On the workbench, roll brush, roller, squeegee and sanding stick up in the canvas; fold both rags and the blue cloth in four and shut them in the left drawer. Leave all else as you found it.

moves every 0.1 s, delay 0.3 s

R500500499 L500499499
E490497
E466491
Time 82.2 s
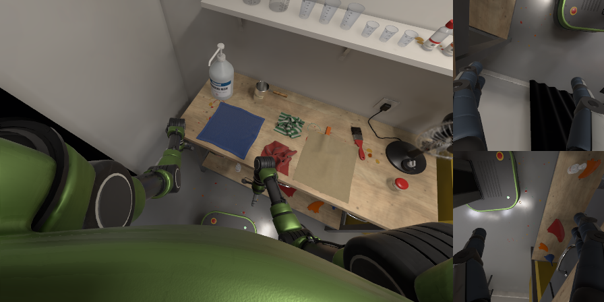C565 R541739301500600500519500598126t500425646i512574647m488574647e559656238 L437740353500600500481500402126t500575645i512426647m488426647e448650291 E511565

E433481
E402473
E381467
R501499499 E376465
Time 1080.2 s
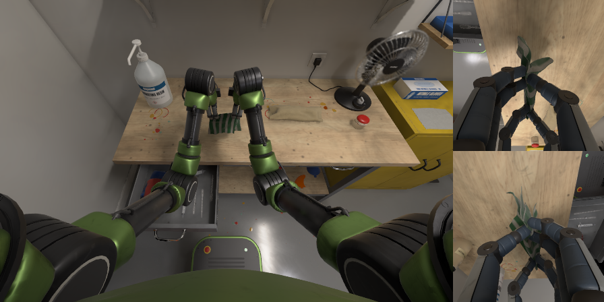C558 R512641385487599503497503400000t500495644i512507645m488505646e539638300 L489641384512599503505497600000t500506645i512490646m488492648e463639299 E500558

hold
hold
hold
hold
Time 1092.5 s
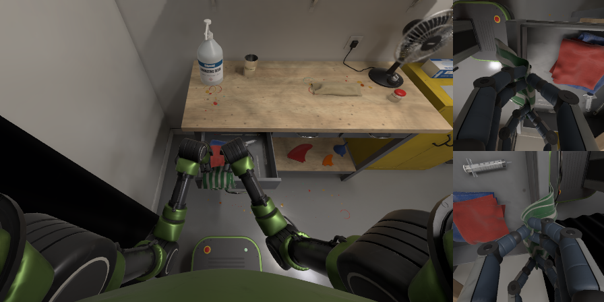C558 R503684342488599492495491401000t500495644i512507645m488505646e550657258 L481684342513599490506509599000t500506645i512490646m488492648e449658252 E500558

R500514514 L500514514
R500514514 L500514514
R500513515 L500513515
R501513515 L500513515
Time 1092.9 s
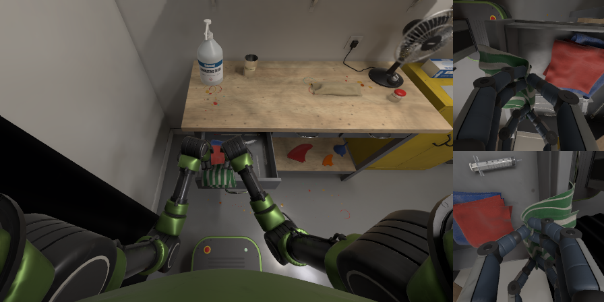C558 R503689348488599492495491401000t500495644i512507645m488505646e549656261 L481689347513599490506509599000t500506645i512490646m488492648e450658255 E500558

R501513515501500500500 L500513515501500500500
R500513515502500500500 L500513515502500501500
R500512515 L499512515
R500511516503500500500 L499511515503500500500
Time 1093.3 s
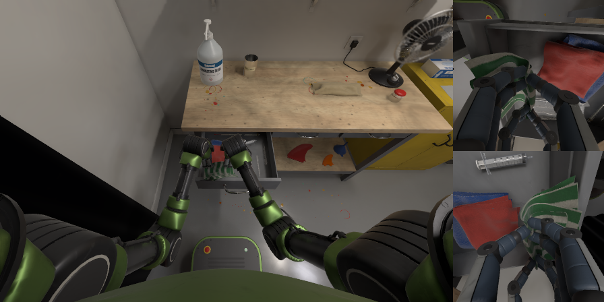C558 R503694353488599492495491401000t500495644i512507645m488505646e548656264 L481694353513599490506509599000t500506645i512490646m488492648e451657259 E500558

R501510517503500500500 L500510517503500500500
R501509517504500500500 L500509517504500500500
R501507518504500500500 L500507518505500500500
R500506518505500500500 L500506518505500500500
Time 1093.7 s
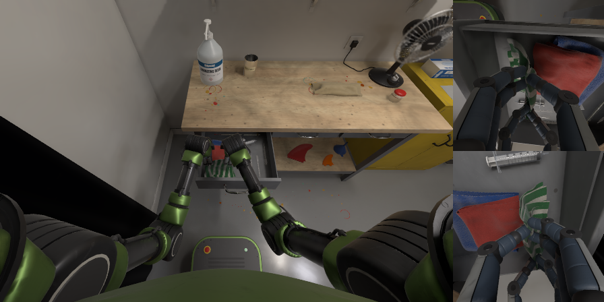C558 R503699359488599494496493400000t500495644i512507645m488505646e547655267 L481699358512599492506507600000t500506645i512490646m488492648e452656262 E500558

R500504519506500500500 L500504519506500500500
R500504519506500500500 L500504519506500500500
R501503519506500501500 L500503519506500500500
R501503519506500501500 L500503519506500500500
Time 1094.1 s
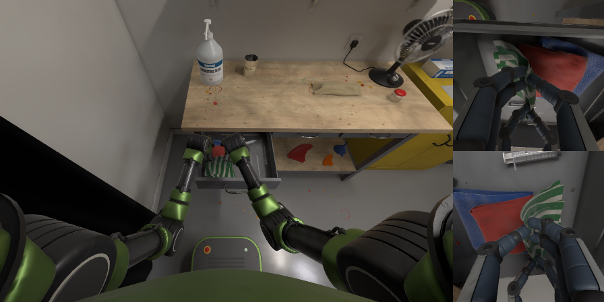C558 R503702366488599499496498400000t500495644i512507645m488505646e546654270 L481701365512599498506502600000t500506645i512490646m488492648e452656265 E500558

R501503519506501500500 L500503519506500500500
R500502520507501500500 L500503519506500501500
R500502520507500500500 L500502519507500501500
R500502519507500500500 L500501520507500500500
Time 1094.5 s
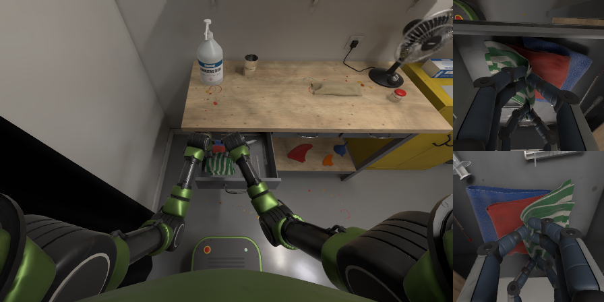C558 R503703373487599506496505400000t500495644i512507645m488505646e545653273 L481703372512599504506495600000t500506645i512490646m488492648e453655268 E500558

R501502519507500500500 L500501519507500500500
R501501519507500500500 L500502519507500500500
R500501517506500500500 L500501517507500500500
R500501515505500500500 L499500515506500500500
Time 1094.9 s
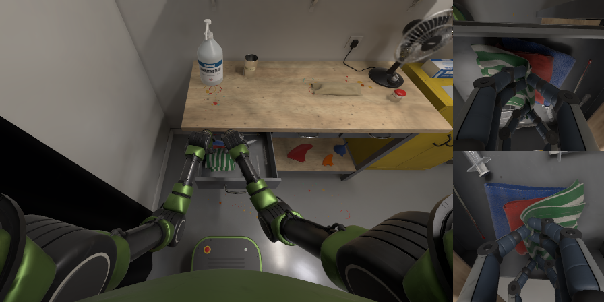C558 R503704380488598513495513401000t500495644i512507645m488505646e544652276 L481704380512599512506487599000t500506645i512490646m488492648e454654271 E500558

R500500511504500500500 L499500511504500500500
R500499508504500501500 L500500508503500500500
R501499504
L500499502
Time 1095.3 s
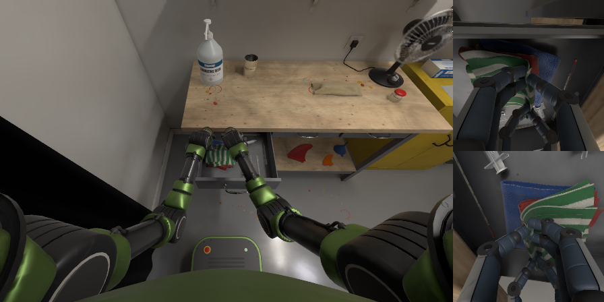C558 R503705387488597520495519402000t500495644i512507645m488505646e543651278 L481704386512597519507480598000t500506645i512490646m488492648e454653273 E500558

hold
hold
hold
R500501500t500525483i500482490m500479488 L500501500t500471481i500521489m500525486
R500503501t500509493i500494496m500493495 L500503501t500488491i500509495m500510493
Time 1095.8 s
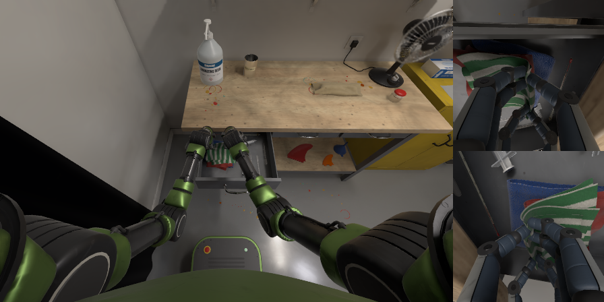C558 R503705388487597523495522403000t500495644i512507645m488505646e543651279 L481705388512597521507478597000t500506645i512490646m488492648e454653275 E500558

R500504502t500489500i500509501m500510500 L500504501t500509499i500494500m500492498
R500503501t500482502i500515502m500517501 L500503501t500517500i500489500m500486499
Rt500481503i500517503m500518502 Lt500519502i500487501m500484501
R500499499t500489502i500510502m500511501 L500499499t500511501i500492501m500490501
R500497499t500497500i500503500m500503500 L500497498t500503500m500497500
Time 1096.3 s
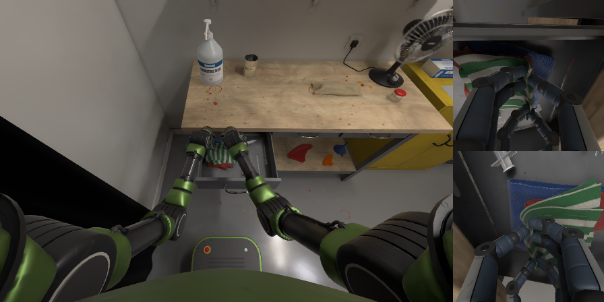C558 R503706389487597523495522403002t500490643i512510645m488509645e543650279 L481706389512597521507478597004t500510644i512488645m488490645e454653275 E500558

R500495498 L500495498
R501491496 L500491496
R501487494 L500487495
R500481492 L501481492
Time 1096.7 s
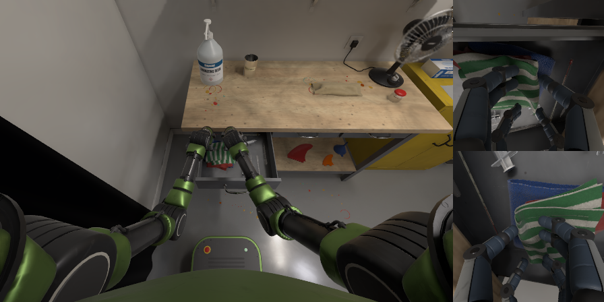C558 R503706389487597523495522403029t500476645i512523647m488523647e543650280 L481706389512597521507478597029t500524645i512478647m488478646e454653275 E500558

R500476489 L501476489
R500470486 L500471486
R500467484 L500467483
R500464482 L500463482
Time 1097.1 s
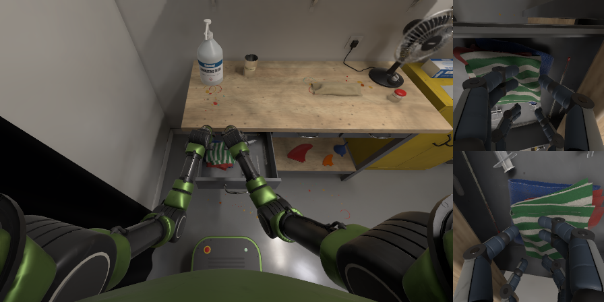C558 R503701387487597523495522403028t500477645i512522646m488522647e543651278 L481701387512597521507478597029t500524645i512478647m488478646e454653274 E500558

R500462481 L500462480
R500464481 L500464482
R500469484 L501469484
R500480489 L501480489
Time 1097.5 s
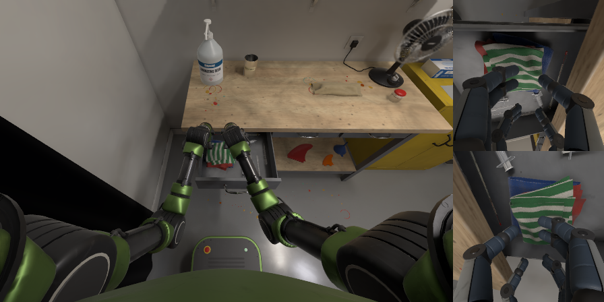C558 R503689382487596523495522403028t500477645i512522646m488522647e544652274 L481689382512597521506478597029t500524645i512478647m488478646e453654270 E500558

hold
R500497498
hold
hold
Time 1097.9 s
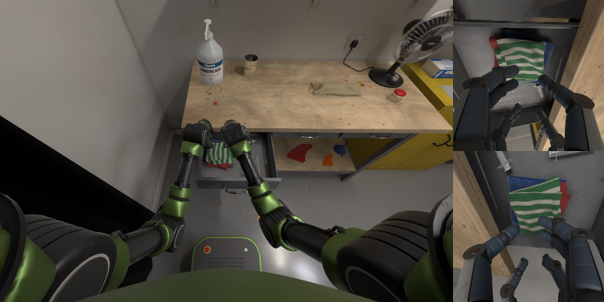C558 R503680377487596523495522403028t500477645i512522646m488522647e545653272 L481680377512597521507478597029t500524645i512478647m488478646e453655268 E500558

R506497493501503500500t500503500i500496500m500495500 L499497498500499500500
R511493486501506500500t500504500 L498495497
R519490478502510500500t500504500i500496500m500495500 L497492495500498501500
R523487473502513500500t500504500i500495500m500495500 L496490494499497501500
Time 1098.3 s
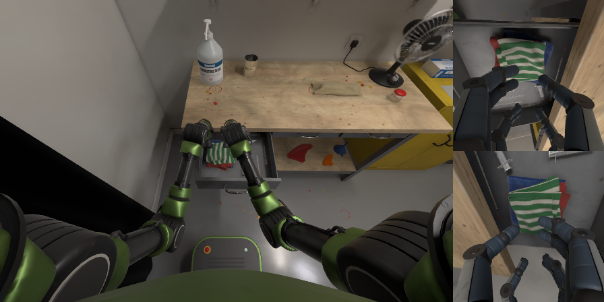C558 R503680377487597523495522403028t500477645i512522646m488522647e545653272 L481680377512597521507478597029t500524645i512478647m488478646e453655268 E500558

R527488469503516500500t500504500 L495489493499496501500
R527488468503517500500t500503499i500498499m500497499 L494488494499496501500
R528490467503517500500t500513495i500490497m500489496 L494489494499496501500
R527491467503517500500t500503499i500498499m500497499 L494488494499496501500
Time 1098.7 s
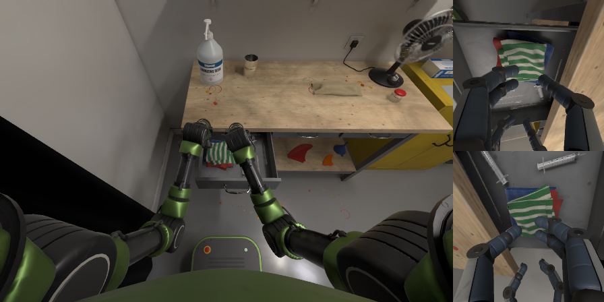C558 R510676370490596526483524405017t500482645i512517646m488516647e547655266 L480677375511597521504479598029t500524645i512478647m488478646e453655267 E500558

R527493467503518500500t500509497i500493498m500492498 L493488494499496501500
R527495466503519501500t500495503i500503502m500505502 L492488494498496501500
R527498466504519503500 L491488494498496501500
R527500465504518505500 L491489494498496501500
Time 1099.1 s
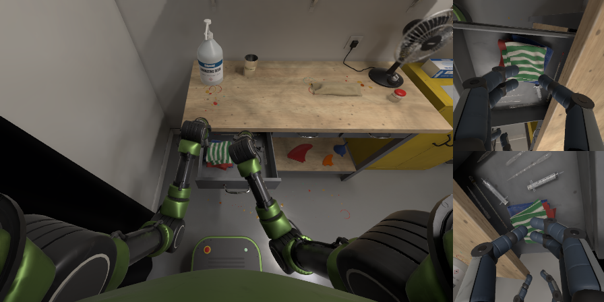C558 R520673359495595532463528411003t500490643i512511645m488509645e552657255 L477673373509598520499480598029t500524645i512478647m488478646e453655268 E500558

R527502465505517507500t500497501 L491489494499496501500
R526503464505517507500 L491489495499496501500
R526505464505518508500 L490489495499496501500
R525507465505518508500 L489488496499496501500
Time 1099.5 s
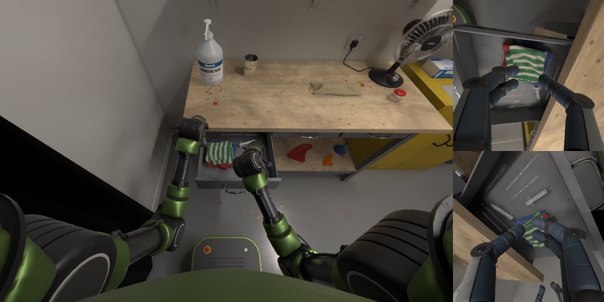C558 R529672347499593537443530423010t500486645i512513647m488513646e558658244 L474669372507598518495482598029t500524645i512478647m488478646e453655268 E500558

R525509465505519508500 L487489496498495501500
R524511465505519508500 L487489496498495502500
R523513466506519509500 L486489496498495502500
R522516468506519509500 L486489496499496501500
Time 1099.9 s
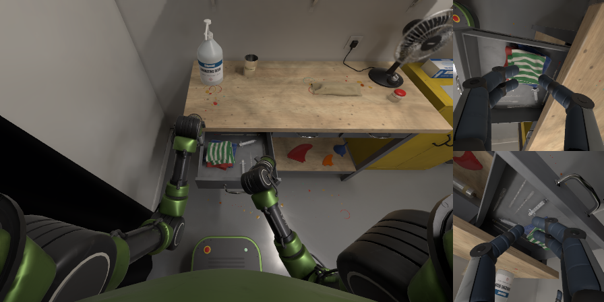C558 R538674335498590543425528439011t500485645i512513647m488514646e566657231 L471666370505598517490483598029t500524645i512478647m488478646e453655269 E500558

R519522471506518509500 L486490496499496501500
R517528474506516509500 L487492496499496501500
R514533477506514508500 L488493497499496502500
R511537481506512508500 L489494497499497502500
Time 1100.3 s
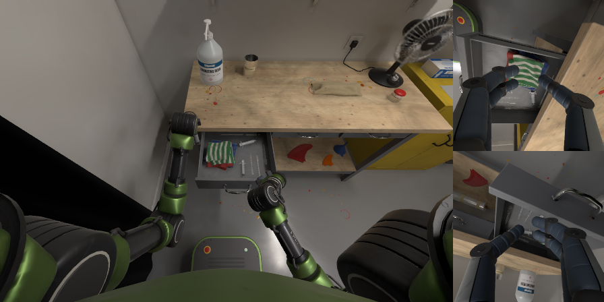C558 R546679324499587550411522460011t500485645i512513647m488514646e574653218 L466662369502599516485485598029t500524645i512478647m488478646e452654271 E500558

R508539486505511508500 L490494497499497502500
R506541491505510507500 L490494497500497502500
R503541498505508505500 L490494496500496502500
R501541503505505503500 L489495496500496502500
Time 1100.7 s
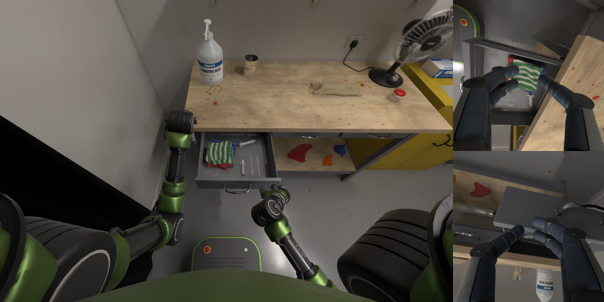C558 R551691317500583556404515478011t500485645i512513647m488514646e580648209 L461660369500599514481486597029t500524645i512478647m488478646e452654272 E500558

R500536509505503502500 L490495496500497501500
R500531511504502502500 L492495496500497500500
R499523510503501501500 L494496496
R499516508502501501500 L496498496500498500500
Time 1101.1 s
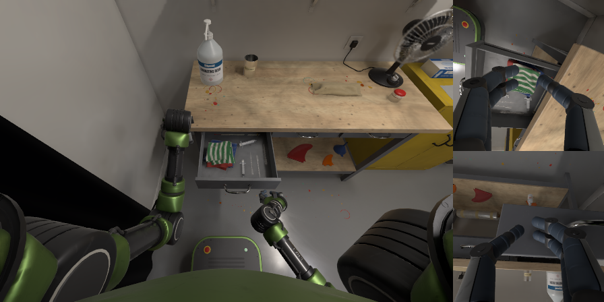C558 R552704316500580561401510486011t500485645i512513647m488514646e581647208 L458658368497599514477486596029t500524645i512478647m488478646e452654273 E500558

R499509505
L499499498
hold
hold
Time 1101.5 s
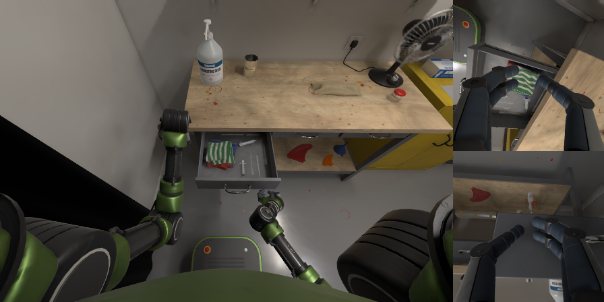C558 R552714320500577564401509489011t500485645i512513647m488514646e578649211 L456657366497599514474486596029t500524645i512478647m488478646e451654272 E500558

R500499501
R500499504501500500500
R500499506
R500500506
R500500505
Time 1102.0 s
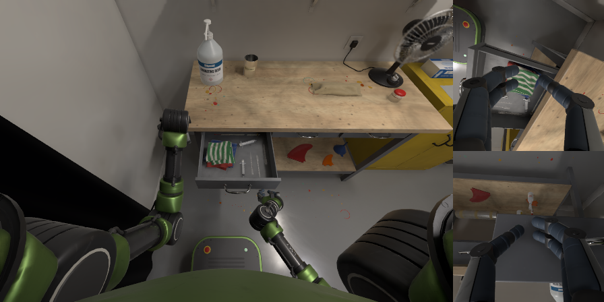C558 R552714321500577564401509489011t500485645i512513647m488514646e578650212 L456657366496599514474486595029t500524645i512478647m488478646e451654272 E500558

R500500505501500500500
R500499505
R500499505
R499499505
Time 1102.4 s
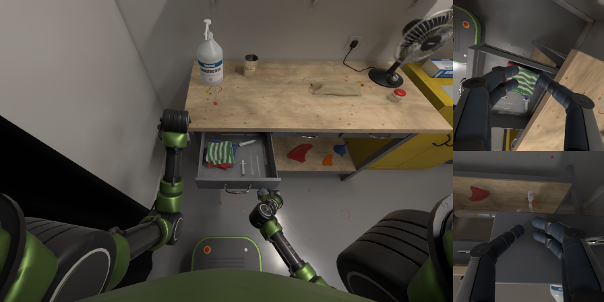C558 R552714323500576565401509489011t500485645i512513647m488514646e576650212 L456657366496599514474486595029t500524645i512478647m488478646e451654272 E500558

R499499508501500500500
R499499511
R499499514
R499499516502501500500
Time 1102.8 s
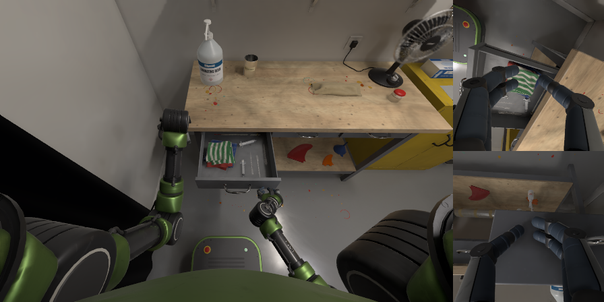C558 R553714325500576565401509489011t500485645i512513647m488514646e575651213 L456657367496599514474486595029t500524645i512478647m488478646e451654273 E500558

R499499518
R499499519502501500500
R499499521502500501500m500501501
R499500523503500501500
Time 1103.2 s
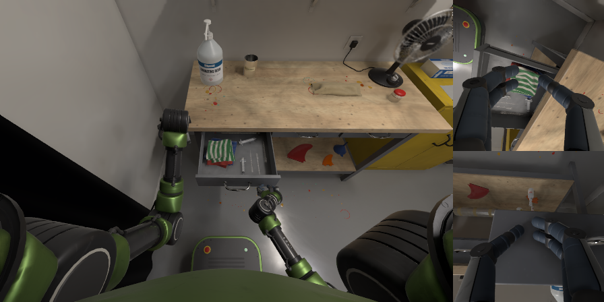C558 R553714329500575566401509489011t500485645i512513647m488514646e573652215 L456657367496599514474486595029t500524645i512478647m488478646e451654273 E500558

R500499524
R499499525503501500500
R500499524m500502502
R499499524503501500500
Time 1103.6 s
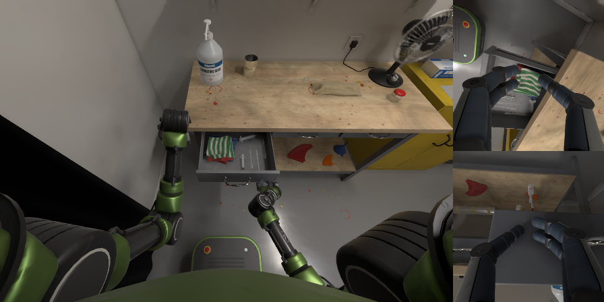C558 R552715335499574567401509490011t500485645i512513647m488513646e570654219 L456657367496599514474486595029t500524645i512478647m488478646e451654273 E500558

R499499524
R499500525503500501500
R499500525m500503502
R500500525502501501500
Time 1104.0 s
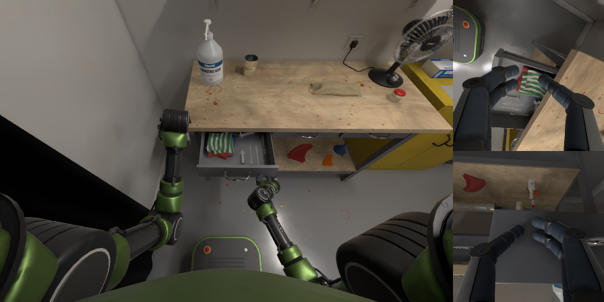C558 R553715343500572569401509490011t500485645i512513647m488513646e566655224 L456657367496599514474486595029t500524645i512478647m488478646e451654273 E500558

R500499524502501500500m500504502
R499500524502501500500m500504502
R499500524503501500500m500504502
R499500524m500505502
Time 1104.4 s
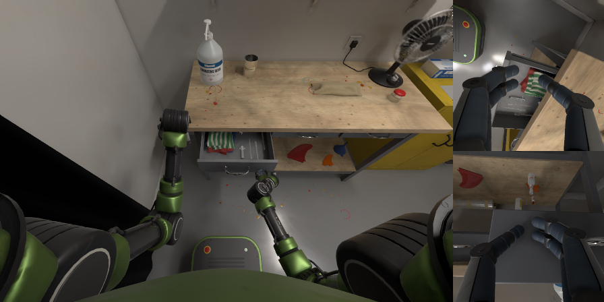C558 R552715351499571571401508491011t500485645i512513647m488513646e563657230 L456657367496599514474486595029t500524645i512478647m488478646e451654273 E500558

R499500524502500500500
R499500524502500500500m500506502
R499500525
R499500525502501501500
